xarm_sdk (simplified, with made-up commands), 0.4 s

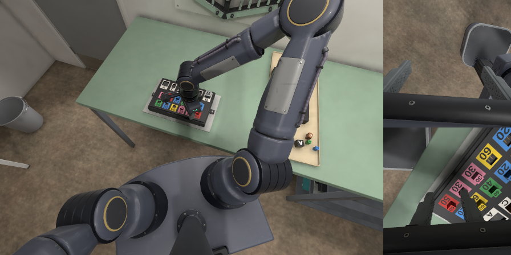R 375 -98 102, 0 0 -100, 99 14 0, 41. L 171 461 356, 0 0 -100, 10 -99 0, 110. Base. Head -15 66. Camera 29 -14 744, 39 -11 -91, -26 -97 0
right.set_servo_cartesian([375.0, -98.1, 102.4, -179.9, -0.1, 97.8])
right.set_gripper_position(314)
left.set_servo_cartesian([171.5, 460.9, 356.1, 180.0, 0.0, 5.8])
left.set_gripper_position(850)
base.move(0.0, 0.0, 0.0)
head.move(-14.9, 66.1)

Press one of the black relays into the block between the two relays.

right.set_servo_cartesian([341.3, -210.1, 92.2, -179.9, -0.1, 77.2])
left.set_servo_cartesian([171.3, 460.6, 356.3, 180.1, -0.1, 5.8])
base.move(0.1, -0.2, 0.0)
